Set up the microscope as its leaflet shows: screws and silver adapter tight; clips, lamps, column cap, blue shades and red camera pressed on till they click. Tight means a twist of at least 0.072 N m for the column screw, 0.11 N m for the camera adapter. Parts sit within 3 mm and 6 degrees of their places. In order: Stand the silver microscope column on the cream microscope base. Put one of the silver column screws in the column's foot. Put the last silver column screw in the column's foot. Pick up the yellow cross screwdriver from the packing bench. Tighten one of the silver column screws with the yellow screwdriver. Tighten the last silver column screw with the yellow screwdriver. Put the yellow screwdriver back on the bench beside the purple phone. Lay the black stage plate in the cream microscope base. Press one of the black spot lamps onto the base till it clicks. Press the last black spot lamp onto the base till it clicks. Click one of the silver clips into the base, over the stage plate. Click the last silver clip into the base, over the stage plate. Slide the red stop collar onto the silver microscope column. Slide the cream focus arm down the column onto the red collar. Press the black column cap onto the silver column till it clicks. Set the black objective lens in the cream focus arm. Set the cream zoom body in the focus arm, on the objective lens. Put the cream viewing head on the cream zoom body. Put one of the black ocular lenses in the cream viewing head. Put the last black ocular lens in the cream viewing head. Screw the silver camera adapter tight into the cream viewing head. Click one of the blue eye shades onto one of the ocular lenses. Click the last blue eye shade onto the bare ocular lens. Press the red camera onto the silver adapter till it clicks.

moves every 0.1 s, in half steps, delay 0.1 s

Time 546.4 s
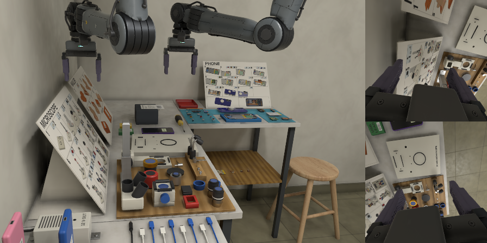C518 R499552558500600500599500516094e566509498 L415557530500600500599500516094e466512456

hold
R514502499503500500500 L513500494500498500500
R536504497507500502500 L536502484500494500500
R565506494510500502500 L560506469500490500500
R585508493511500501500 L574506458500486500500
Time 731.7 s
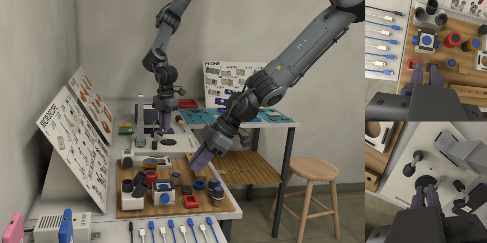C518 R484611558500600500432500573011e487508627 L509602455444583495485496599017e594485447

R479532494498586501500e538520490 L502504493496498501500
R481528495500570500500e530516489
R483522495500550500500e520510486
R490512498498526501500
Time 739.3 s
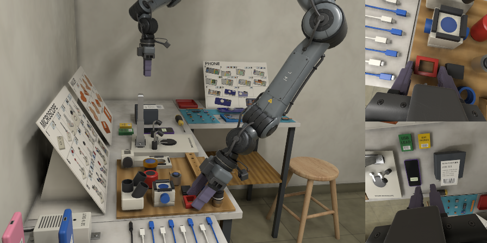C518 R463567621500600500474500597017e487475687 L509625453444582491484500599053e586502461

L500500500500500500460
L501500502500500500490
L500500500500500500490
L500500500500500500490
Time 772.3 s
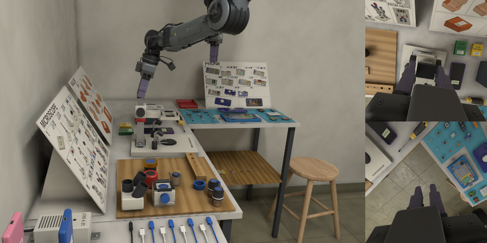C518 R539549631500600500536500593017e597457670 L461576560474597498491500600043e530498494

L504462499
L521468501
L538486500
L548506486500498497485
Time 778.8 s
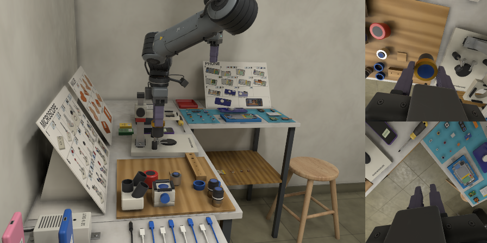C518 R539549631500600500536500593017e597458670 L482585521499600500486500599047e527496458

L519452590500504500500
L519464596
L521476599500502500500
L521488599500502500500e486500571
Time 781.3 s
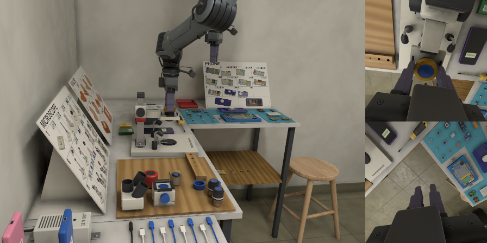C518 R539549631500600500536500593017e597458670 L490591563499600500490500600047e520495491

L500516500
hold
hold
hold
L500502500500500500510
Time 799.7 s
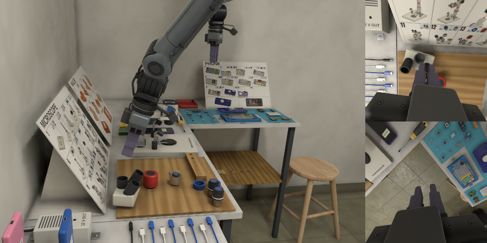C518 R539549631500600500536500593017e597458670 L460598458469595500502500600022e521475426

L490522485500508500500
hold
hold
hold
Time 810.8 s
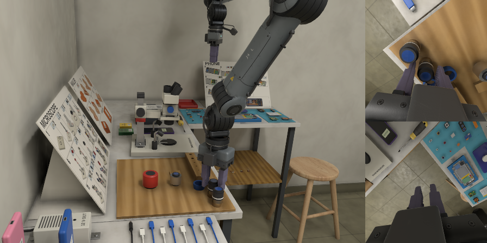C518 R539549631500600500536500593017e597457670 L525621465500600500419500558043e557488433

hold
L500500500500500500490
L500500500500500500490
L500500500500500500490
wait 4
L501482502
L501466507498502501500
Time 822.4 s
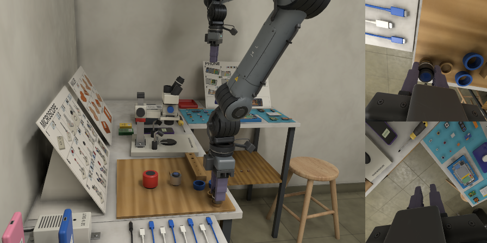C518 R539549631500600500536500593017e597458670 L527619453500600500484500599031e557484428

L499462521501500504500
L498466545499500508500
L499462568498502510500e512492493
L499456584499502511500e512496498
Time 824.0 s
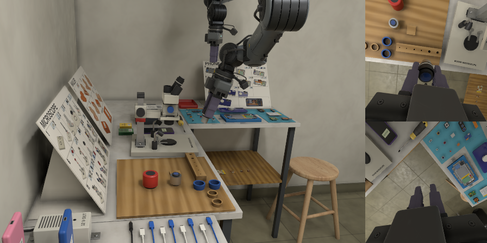C518 R539549631500600500536500593017e597458670 L521577522465594497488499599031e550496448

L484462569498500510500
L487474547498500507500
L491476543501502507500e555514555
L492478540499500506500e615508553
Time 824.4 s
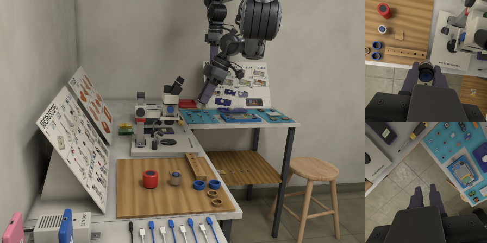C518 R539549631500600500536500593017e597458670 L518570535459591497490499599031e549500464

L495478538498500507500e613502563
L481464556497500513500e599494587
L470454574499500514500e584488607
L459454577497500513500e560484606
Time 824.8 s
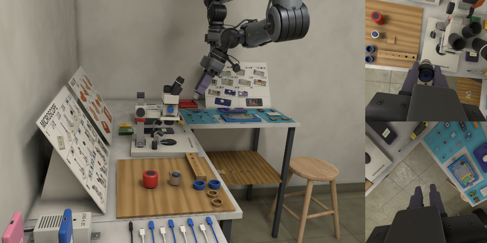C518 R539549631500600500536500593017e597457670 L515563547453588496490499599031e571499482

L450464559498500510500e513492580
L448476534499500506500e477500542
L455488514501500504500e466506512
L477496503
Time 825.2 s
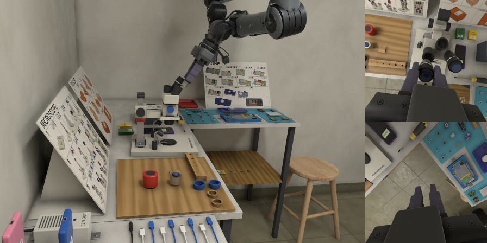C518 R539549631500600500536500593017e597457670 L504557556449586495490500599031e569499493

L494500499
hold
hold
hold
L497504500
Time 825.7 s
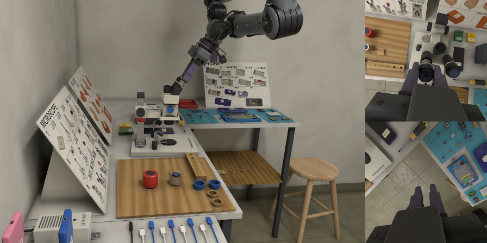C518 R539549631500600500536500593017e597458670 L503557556449586495490500599031e568499493

L494510499
L493510501
L494508499e507498505
Le509498505
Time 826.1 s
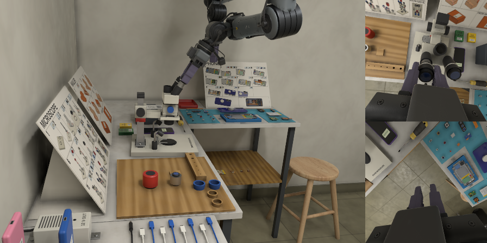C518 R539549631500600500536500593017e597458670 L502559556449586495490500599031e569499493

hold
hold
L493510501498502501500
L487520500
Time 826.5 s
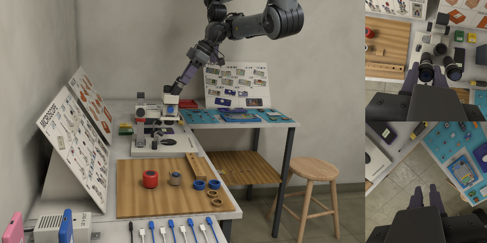C518 R539549631500600500536500593017e597458670 L501560556448585495491500600031e569499493

L487520497500500500500
L492512499
L494506499
hold
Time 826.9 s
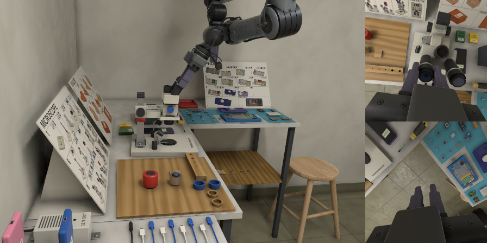C518 R539549631500600500536500593017e597458670 L500563556449586495491500600031e568499493

hold
L500500500
hold
hold
hold
L500500500500500500510
L500500500500500500508
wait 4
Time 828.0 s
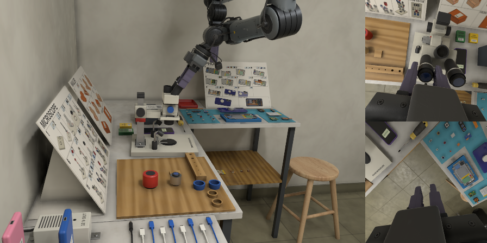C518 R539549631500600500536500593017e597458670 L500563556448586495490500600039e568499493

hold
hold
L511480501
L523464499500500500507e504498499
L530470496500500497500e515496496
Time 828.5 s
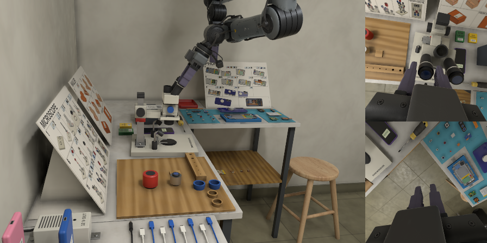C518 R539549631500600500536500593017e597458670 L502559556448586495491500600039e569499493

L530488483499500496500e529494492
L543510465499498493500e548492476
L555528447501498489493e571484463
L557536430503498485500e588472456
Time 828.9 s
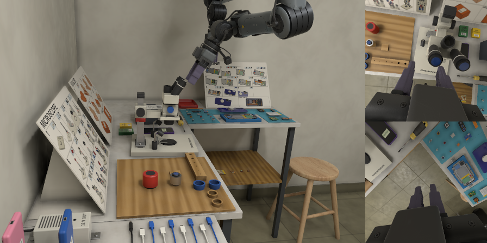C518 R539549631500600500536500593017e597458670 L511560549454588495490500599046e579497488

L553536416503498482500e579468448
L538528404502498480510
L522520394501498479500
L505512393502496477507
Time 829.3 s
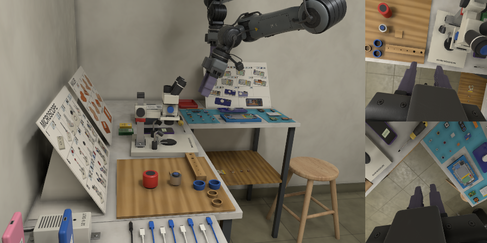C518 R539549631500600500536500593017e597458670 L520567528467594496488500599039e591492474

L495508396504496479500
L484516397504498479500
L476528404502498480500
L469546414502498483500
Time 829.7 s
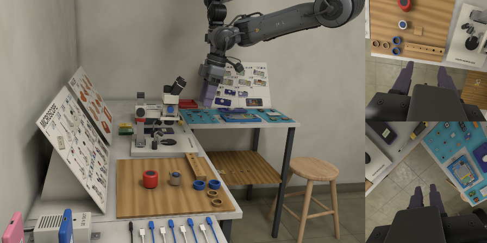C518 R539549631500600500536500593017e597458670 L517570506483599498486500599046e594488461

L466564427501498486500
L464578439501500489500
L459584453501500492500
L457586460502498493500
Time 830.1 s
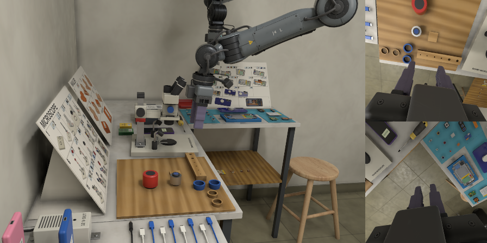C518 R539549631500600500536500593017e597458670 L509587492492600498485501599046e592491474

L456588461502498493500
L456586461502500493500
L458580462501500494500
L468564470501500494500
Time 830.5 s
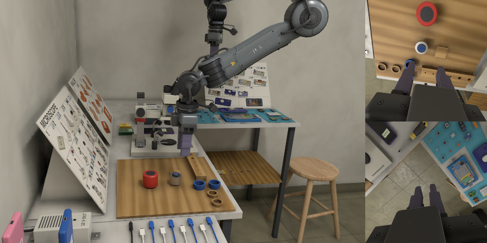C518 R539549631500600500536500593017e597458670 L500606483498600500484500599046e575499479

L478546479
L487524487500500497500
hold
hold
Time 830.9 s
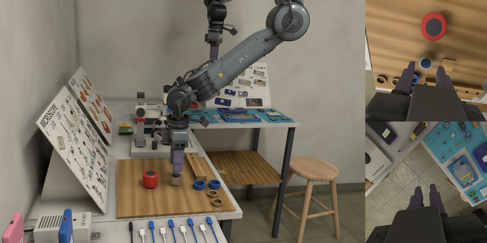C518 R539549631500600500536500593017e597458670 L497612480500600500484500599046e567500479

hold
hold
hold
L502522499
L502546499498498501500
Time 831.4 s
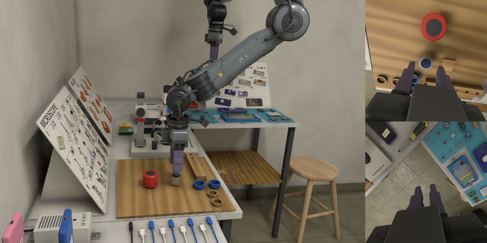C518 R539549631500600500536500593017e597458670 L497613480500600500484500599046e566501479

L500550500
L498544501
L500526500
hold
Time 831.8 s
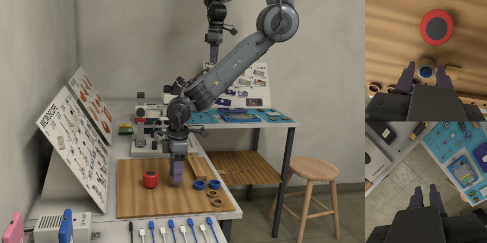C518 R539549631500600500536500593017e597458670 L497623480500600499483501599046e559502479

hold
L500500500500500500460
L500500500500500500460
L500500500500500500460
hold
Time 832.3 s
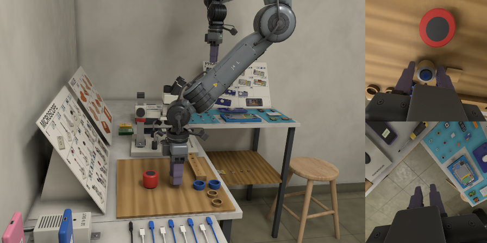C518 R539549631500600500536500593017e597458670 L497623480500600499483501599046e559502479

hold
L500500500500500500464
hold
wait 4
L497474505
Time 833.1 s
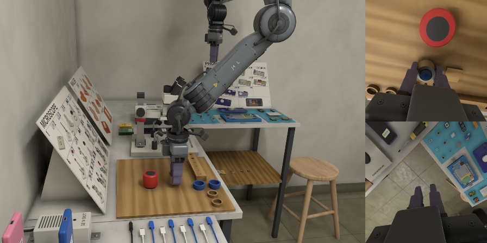C518 R539549631500600500536500593017e597458670 L497623480500600499483500599035e559502479

L493446511
L490424519500490500500
L486408524500478500500
L484400528500464500500
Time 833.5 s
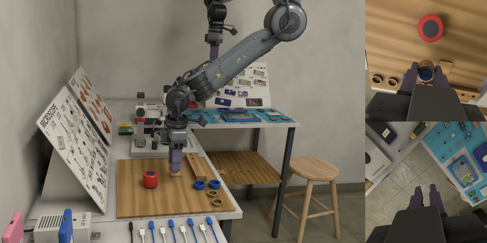C518 R539549631500600500536500593017e597458670 L495607484499600500476500597035e569500481

L484398528500452500500
L483396530500448500500
L481398528500448500500
L481398528500448500500
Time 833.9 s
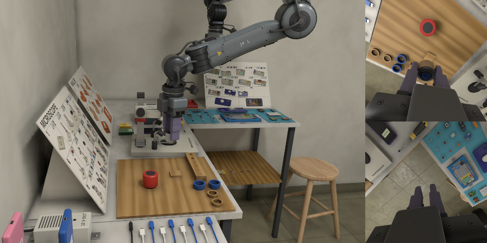C518 R539549631500600500536500593017e597458670 L491585489499600499442500582035e576498485

L481396528500448500500
L481396528500448500500
L481398531502448499500
L481404544502448499500
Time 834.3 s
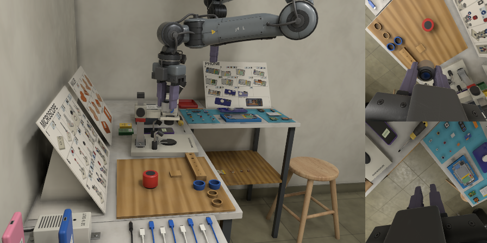C518 R539549631500600500536500593017e597458670 L488565495499600499418499557035e574499476

L483414558502448499500
L485434577502448499500
L485454592502450499500
L485476602500450500500
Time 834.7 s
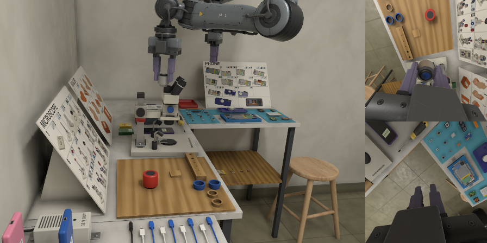C518 R539549631500600500536500593017e597458670 L484547512499600500402499517035e550499459

L488492605501450502500
L493504609501450502500
L497510608501450502500
L505520604501450502500
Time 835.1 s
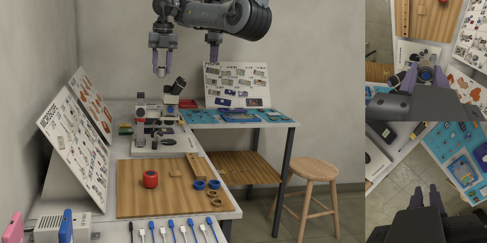C518 R539549631500600500536500593017e597458670 L482548535498600499402498479035e535500470

L512528601503450500500
L521538596503450500500
L524542586501452502500
L523536566501460502500
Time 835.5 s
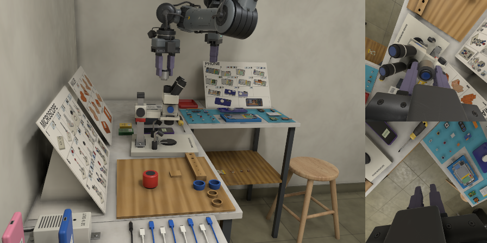C518 R539549631500600500536500593017e597458670 L486556556499600500417499444035e535500490

L518526547501472502500
L509514524500486500500
hold
hold
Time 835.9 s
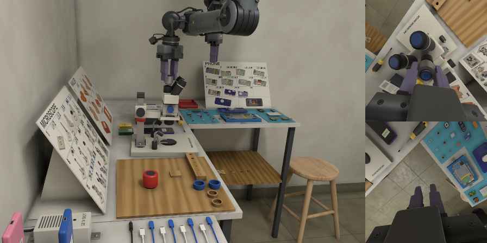C518 R539549631500600500536500593017e597458670 L488559563498600500425498434035e538499498

hold
hold
hold
L497508500
L497514500
